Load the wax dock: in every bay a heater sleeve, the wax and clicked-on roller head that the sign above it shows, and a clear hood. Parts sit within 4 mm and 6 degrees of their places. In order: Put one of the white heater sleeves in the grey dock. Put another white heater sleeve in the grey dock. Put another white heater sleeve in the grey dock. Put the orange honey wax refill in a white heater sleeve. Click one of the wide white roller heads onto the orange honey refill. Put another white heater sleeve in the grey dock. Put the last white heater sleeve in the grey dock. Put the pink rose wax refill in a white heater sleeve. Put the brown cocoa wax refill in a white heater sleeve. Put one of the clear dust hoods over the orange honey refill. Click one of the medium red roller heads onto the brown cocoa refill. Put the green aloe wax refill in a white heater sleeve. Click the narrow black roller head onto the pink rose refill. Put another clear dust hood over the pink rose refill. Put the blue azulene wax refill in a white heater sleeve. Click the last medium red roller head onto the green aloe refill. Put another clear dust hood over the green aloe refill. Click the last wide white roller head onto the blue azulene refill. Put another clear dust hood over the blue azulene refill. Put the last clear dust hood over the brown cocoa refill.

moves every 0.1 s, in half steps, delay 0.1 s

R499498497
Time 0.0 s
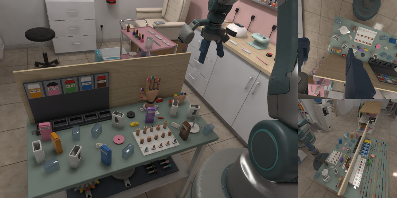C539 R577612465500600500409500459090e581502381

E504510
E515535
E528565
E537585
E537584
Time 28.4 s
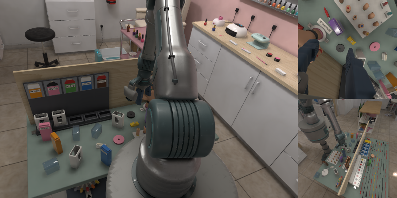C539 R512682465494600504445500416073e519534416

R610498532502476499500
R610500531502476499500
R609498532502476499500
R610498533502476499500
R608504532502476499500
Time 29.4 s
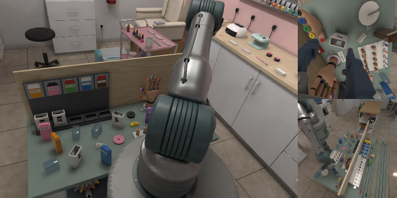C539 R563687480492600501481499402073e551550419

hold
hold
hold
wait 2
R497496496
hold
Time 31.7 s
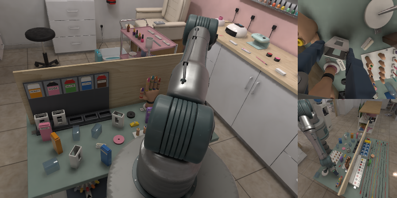C539 R564702482493600501482500402060e552563423

hold
R497468496500502500500
R489436496500506500500
R465414496502514500500
R439414490500524500500
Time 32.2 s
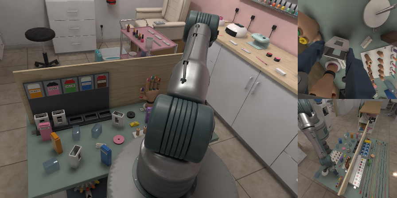C539 R563696482493600502480500402060e551558422

R419420488500534500500
R408430485498538501500
R402440482498538501500
R401444481500536500500
R400452474501536502500
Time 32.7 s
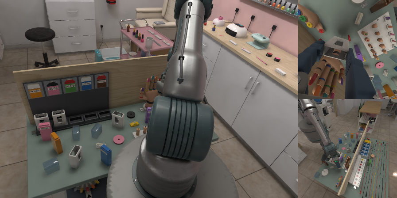C539 R542678479494600504453501412060e538538418

R397462470499534503500
R395474467500530503500
R393484466500526500500
R393494465500522500500
R393500466500518500500
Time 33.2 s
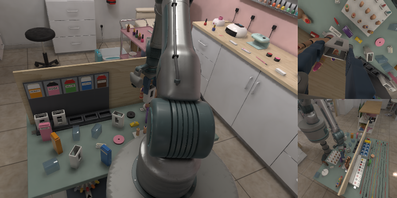C539 R515670472495600506429501429060e521528412

R393504469501516501500
R390506471500514503500
R390506474500512503500
R390506478500510500500
R390508477500510500500
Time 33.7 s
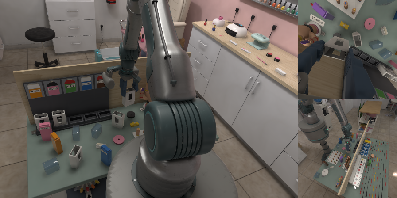C539 R486671465496600506420500440060e503528409

R390512475502510501500
R392514477501510503500
R392518474501508503500
R393520475502510501500
R393522472502510501500
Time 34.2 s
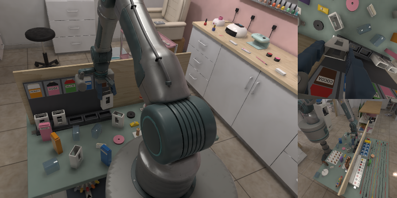C539 R457676460496600506415500448060e485533406

R393522472500510500500
R394524473500510500500
R398530475501510503500
R406534477501510503500
R435538484
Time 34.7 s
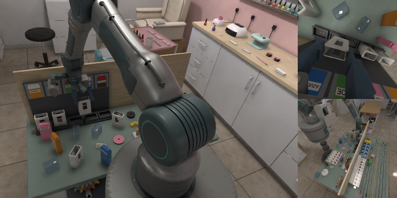C539 R429683453497600507410501456060e468544401

R463536489502502501500
R489522495
hold
R503496499
hold
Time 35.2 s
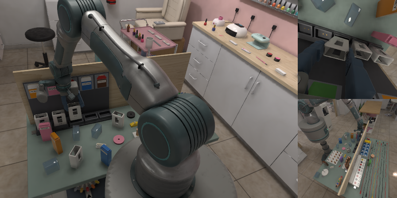C539 R419691451497600507409500459060e461553399

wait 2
R503496499
R503496499500502500500
hold
R501496498500500500500
hold
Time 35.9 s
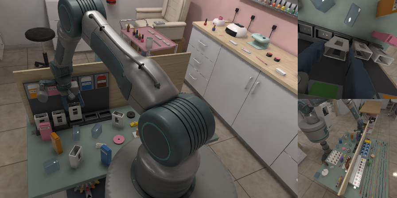C539 R419691451497600507409500459060e462553399

hold
R501506498
R501516498500498500500
R501520498
R501518498
R501520498
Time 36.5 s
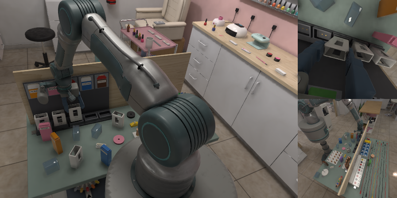C539 R419694451497600507409500458060e461556400

R501522498
R501518498
R501510498
hold
hold
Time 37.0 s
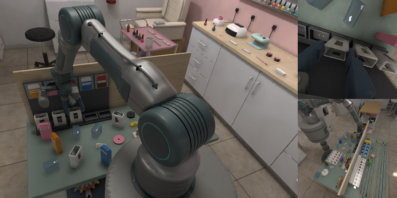C539 R419699451497600507409500458060e460560401

hold
hold
R501500498500500500510
R501500498500500500506
hold
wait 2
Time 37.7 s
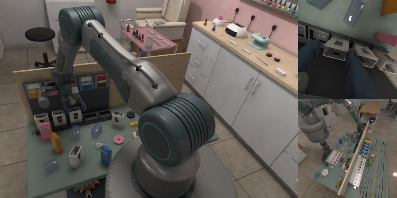C539 R419699451497600507409500458066e460560401

hold
R502480496
R500452496
R498430490500506500500
R498430481500516500500
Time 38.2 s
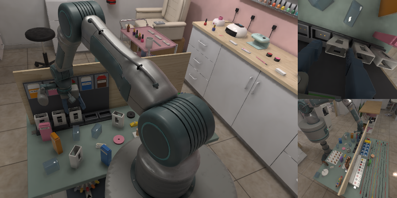C539 R419693451497600507409500459066e461557400

R496446465500530500500
R491466447500546500500
R488480433498558499497
R489484430498562500500
R491486431496562500500
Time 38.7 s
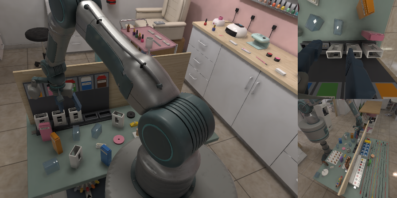C539 R417683439499600507400500495063e459544393

R490486430496562500500
R490490431496562500500
R489492429498562500500
R493494432498560501500
R492494439498554501500
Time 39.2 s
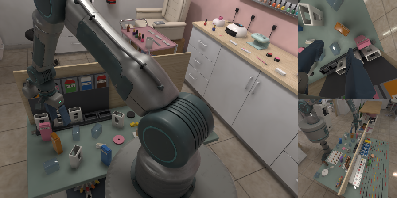C539 R414681421502600504413500549063e455538385

R494504454498542501500
R498524471500526500500
R501530486500512500500
R500516494
hold
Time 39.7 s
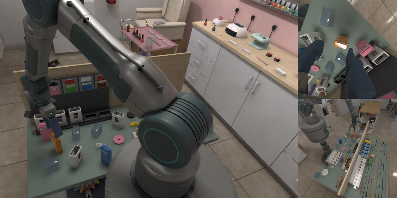C539 R412686412503600503429500571063e451539380

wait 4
R503498500
hold
R503498500
hold
hold
R497520500
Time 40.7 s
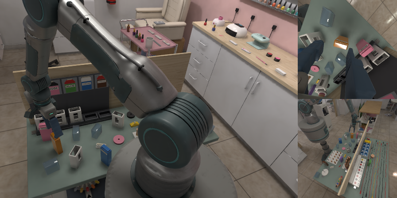C539 R412686412502600503429499570063e451539381

R493542501
R494554500
R499550501499500501500
R504538499
R506522497500500500481
